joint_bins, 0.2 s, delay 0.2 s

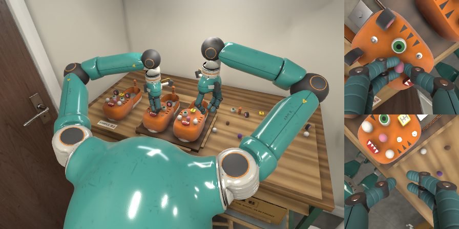R joints 129 68 -63 118 121 -103 130, 378 -131 192, 1 0 -100, 69 -72 1, 16, tips 0 -17 145, 12 16 146, -12 16 147. L joints 119 59 -64 112 -73 99 -65, 430 91 119, 1 -1 -100, -84 -54 0, 3, tips 0 10 144, 12 -11 145, -12 -9 145. Torso joints 394. Base. Camera -271 -163 678, 76 20 -62, 23 -97 -3

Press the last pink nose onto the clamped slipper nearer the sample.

128 128 128 128 128 128 128 33 128 128 128 128 128 128 128 128 128 129 128 129 127 129 129 128 0 128 128 128 128 128 128 128 128 128 128 128 128 128
